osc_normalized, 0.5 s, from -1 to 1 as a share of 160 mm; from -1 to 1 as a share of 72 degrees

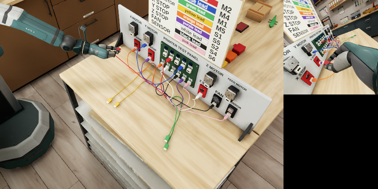R 646 597 142, 12 91 -39, 99 -13 0, 3, tips 14 34 124, 16 59 126, 6 45 62. Base. Camera 1440 24 1009, -45 42 -78, 69 72 -1

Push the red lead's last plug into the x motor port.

[-0.093, 0.133, 0.059, -0.003, 0.004, 0.030, 1.00, 0.010, 0.000, 0.000, 0.000, 0.000, 0.000, 0.000, 0.000, 0.000, 0.000, 0.000, 0.000]
